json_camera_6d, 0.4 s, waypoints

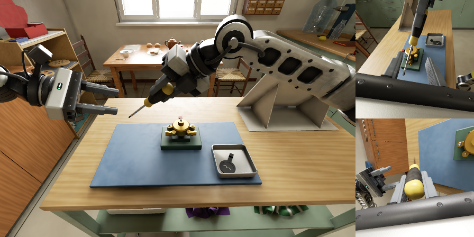R -48 -65 385, -70 39 59, 71 40 58, 29. L -168 -45 375, 87 11 48, 16 86 -49, 48. Base. Head -6 40. Camera 477, 0 -76 -65
{"right": {"position": [-0.048, -0.065, 0.385], "rotation": [0.015, -0.828, 0.560, 0.710, 0.404, 0.577], "gripper": 0.029}, "left": {"position": [-0.168, -0.045, 0.375], "rotation": [0.466, -0.503, -0.728, 0.164, 0.858, -0.488], "gripper": 0.048}, "base": [0.000, 0.000, 0.000], "head": [-0.099, 0.704]}

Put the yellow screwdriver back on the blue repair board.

{"right": {"position": [-0.049, -0.050, 0.376], "rotation": [-0.093, -0.916, 0.391, 0.620, 0.254, 0.742], "gripper": 0.019}, "left": {"position": [-0.166, -0.045, 0.363], "rotation": [0.393, -0.390, -0.833, 0.089, 0.917, -0.388], "gripper": 0.048}, "base": [0.000, 0.000, 0.000], "head": [-0.100, 0.704]}
